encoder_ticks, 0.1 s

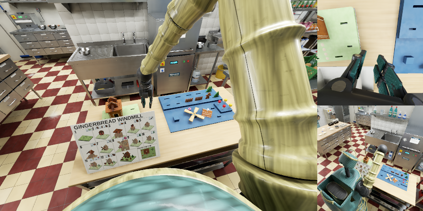R joints 136 -1 24 106 -26 -36 52, 698 -10 1016, 0 1 -100, -20 -98 -1, 32. Torso joints 714. Base. Head -8 45. Camera 131 -11 1565, 70 -10 -71, -14 -99 0
3601,2038,2318,3250,1750,1637,2635,32,714,0,0,2048,1959,2562

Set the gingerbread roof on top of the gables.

3611,2058,2266,3278,1767,1662,2662,32,714,0,0,2048,1958,2562
